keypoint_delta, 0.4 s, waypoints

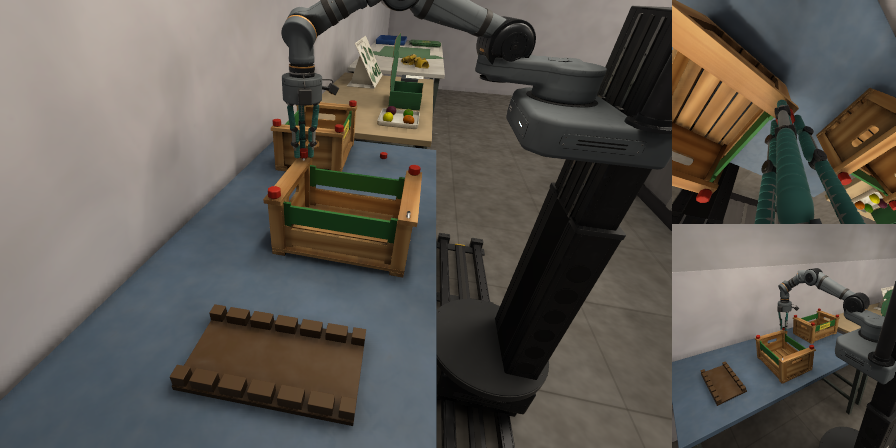R -78 392 928, 0 100 -1, -94 0 34, 28. Base. Camera 1361, 2 56 83, 100 -3 0

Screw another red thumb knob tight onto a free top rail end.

R501500499474501525525501480 B500500500
